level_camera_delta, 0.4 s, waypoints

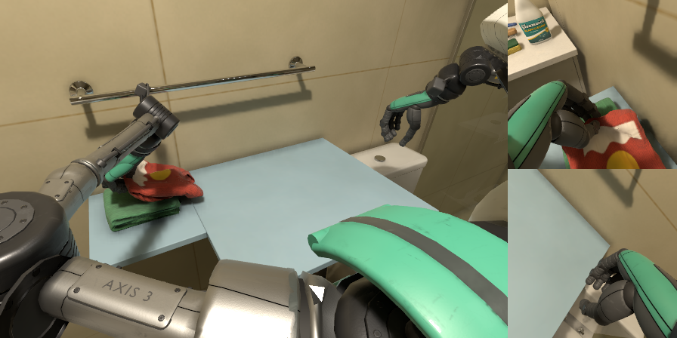R 362 327 656, 1 100 0, -61 1 79, 24, tips 15 27 124, 21 66 125, 4 66 126, -13 67 122, -28 69 110. L -297 367 552, -9 88 46, 95 -6 31, 0, tips 14 -44 122, 21 -58 125, 4 -58 125, -12 -60 120, -28 -54 109. Base. Camera 467, 0 54 84, 100 0 0

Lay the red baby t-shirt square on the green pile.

R500500500500498500501t500500500i500500500r500499500l500499500 L482514491501500498500t504484492i499515494m501507497r500500500l500500500 B500500500
